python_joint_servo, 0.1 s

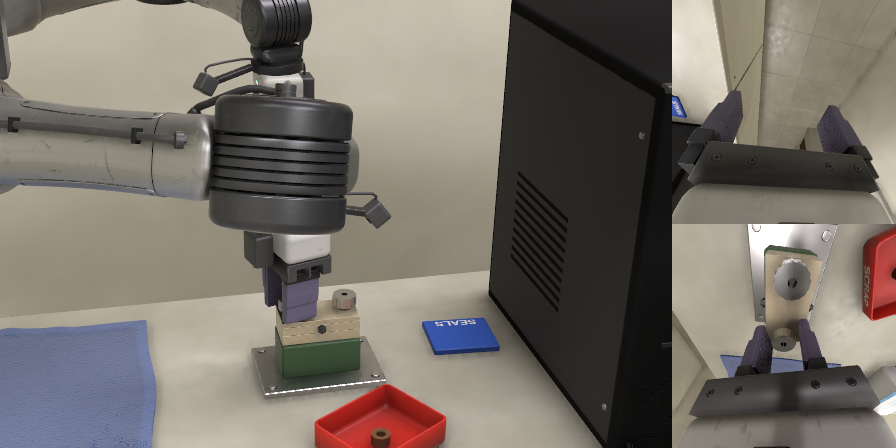R joints 98 40 -114 125 84 -71 -112, 405 -152 93, 0 0 -100, 28 -96 0, 34. L joints 90 45 -92 118 89 -88 73, 450 175 161, 0 0 -100, 0 100 0, 94. Torso joints 390. Camera 223 -1149 650, 21 89 -42, 97 -22 1
right.servo_j([1.706, 0.702, -1.993, 2.178, 1.463, -1.237, -1.951])
right.gripper.move(0.034)
left.servo_j([1.567, 0.788, -1.609, 2.067, 1.548, -1.535, 1.281])
left.gripper.move(0.094)
torso.move(0.390)

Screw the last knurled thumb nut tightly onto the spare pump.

right.servo_j([1.717, 0.699, -2.004, 2.178, 1.469, -1.229, -2.419])
right.gripper.move(0.020)
left.servo_j([1.568, 0.788, -1.608, 2.066, 1.549, -1.536, 1.281])
